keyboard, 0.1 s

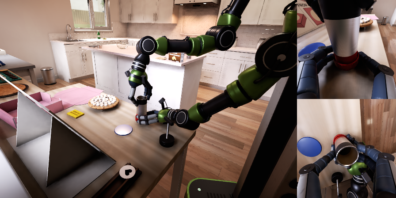R -23 308 649, 14 97 17, 66 -22 71, 47, tips 0 -33 145, 12 31 146, -12 31 146. L -19 399 650, -92 26 28, 33 15 93, 52, tips 0 35 146, 12 -33 147, -12 -35 146. Base. Camera 417, 1 42 91, 100 -3 0

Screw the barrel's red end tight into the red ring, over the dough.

R> d1 q11 l1 z9 thumb 0 -4 0 index 0 3 0 middle 0 3 0 L> x15
